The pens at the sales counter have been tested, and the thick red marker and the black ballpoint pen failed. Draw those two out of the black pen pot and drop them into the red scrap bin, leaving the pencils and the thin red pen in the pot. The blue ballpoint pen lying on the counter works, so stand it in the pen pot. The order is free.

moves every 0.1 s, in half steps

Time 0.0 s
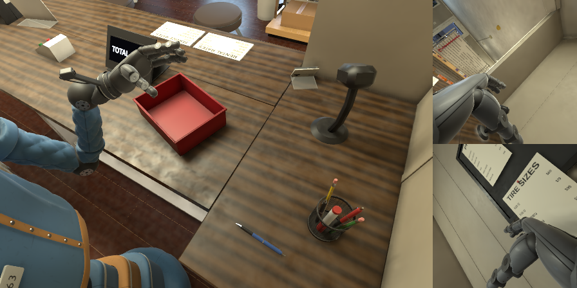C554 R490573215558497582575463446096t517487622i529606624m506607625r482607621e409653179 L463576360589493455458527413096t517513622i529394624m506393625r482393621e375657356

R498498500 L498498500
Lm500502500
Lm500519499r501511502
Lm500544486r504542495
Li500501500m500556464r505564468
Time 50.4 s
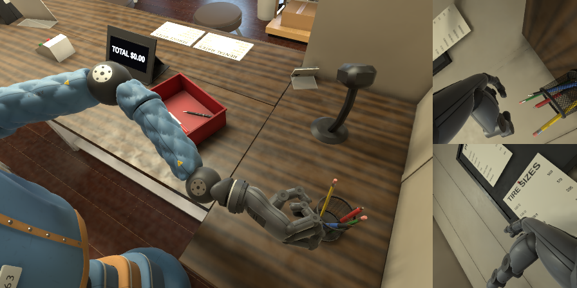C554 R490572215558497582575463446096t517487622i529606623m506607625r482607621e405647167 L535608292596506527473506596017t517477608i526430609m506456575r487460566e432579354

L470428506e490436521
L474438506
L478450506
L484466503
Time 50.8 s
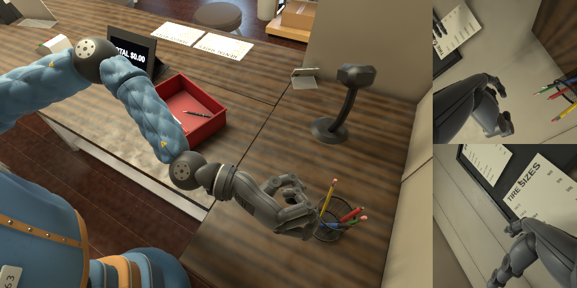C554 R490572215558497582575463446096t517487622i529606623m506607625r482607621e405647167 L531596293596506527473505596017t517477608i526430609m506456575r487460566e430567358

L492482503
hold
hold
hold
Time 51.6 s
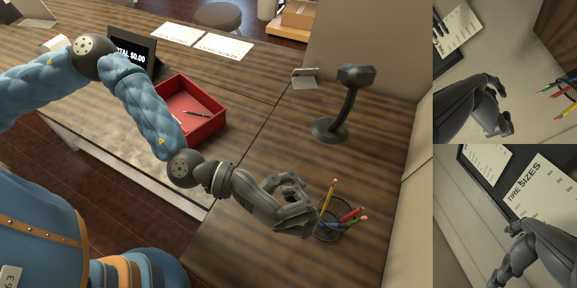C554 R490572215558497582575463446096t517487622i529606623m506607625r482607621e405647167 L530595293596506527473506596017t517477608i526430609m506456575r487460566e429565359

done
